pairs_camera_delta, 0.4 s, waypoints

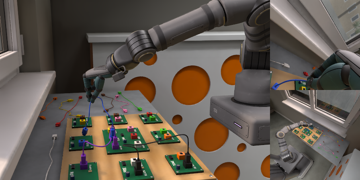R -123 24 844, -21 88 42, -88 -35 31, 0, tips 12 36 105, 14 43 105, 5 38 53. Base. Camera 1133, -1 -98 -22

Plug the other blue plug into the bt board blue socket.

position x=+5 y=+38 z=+40 rotation rx=+0.0 ry=+0.1 rz=+0.0 grip=+1 thumb thumb_x=+1 thumb_y=+12 thumb_z=-5 index index_x=+2 index_y=-12 index_z=-5 middle middle_x=+0 middle_y=+0 middle_z=+0 | base forward=+0 left=+0 turn_left=+0.0
